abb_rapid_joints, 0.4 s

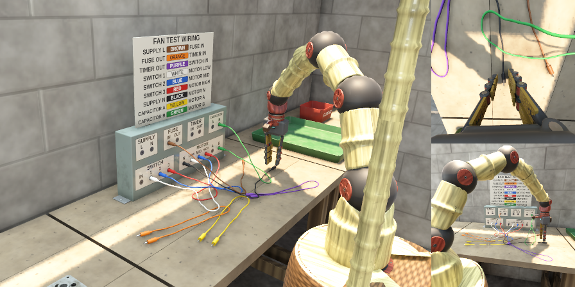R joints 42 29 27 71 -3 51 45, 532 -471 51, 0 -5 -100, 100 8 0, 27. Torso joints 129. Base. Camera -177 928 681, 55 -76 -35, -80 -60 4
MoveAbsJ [42.4,28.9,27.1,70.9,-2.7,50.5,44.9], vmax, fine, tool0;
g_MoveTo 26.7;
Set_torso [129.0];
Set_base [0.0,0.0,0.0];

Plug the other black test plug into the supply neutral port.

MoveAbsJ [42.3,31.0,28.0,70.4,-2.9,48.1,45.7], vmax, fine, tool0;
g_MoveTo 25.8;
